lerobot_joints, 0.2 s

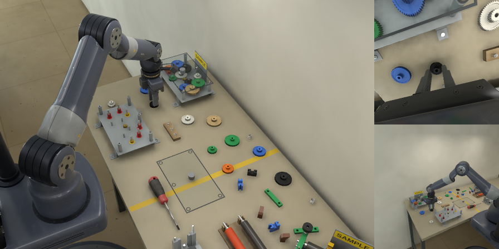R joints -40 62 63 0 56 40, 491 364 847, -1 -1 -100, 1 -100 1, 28. Torso joints 534. Base. Camera 78 -800 1907, 31 65 -70, 90 -44 -1
{"j1.pos": -40.3, "j2.pos": 61.6, "j3.pos": 63.2, "j4.pos": -0.2, "j5.pos": 55.8, "j6.pos": 39.7, "grip.pos": 26, "t1.pos": 533.5, "forward.pos": 0.0, "left.pos": 0.0, "turn_left.pos": 0.0}

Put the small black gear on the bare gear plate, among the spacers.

{"j1.pos": -40.2, "j2.pos": 62.2, "j3.pos": 63.1, "j4.pos": -0.2, "j5.pos": 55.3, "j6.pos": 39.7, "grip.pos": 26, "t1.pos": 533.6, "forward.pos": 0.0, "left.pos": 0.2, "turn_left.pos": 0.0}
